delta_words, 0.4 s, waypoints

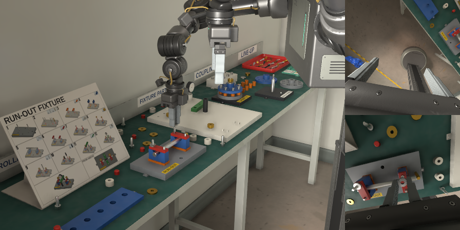R 7 678 1655, -1 100 0, 57 0 82, 21. L 111 338 1151, 0 100 0, 2 0 100, 110. Base. Camera 781, 0 37 93, 100 0 0

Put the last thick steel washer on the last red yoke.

R down 2 near 1 tipaway 0 close 21 L near 1 B500500500
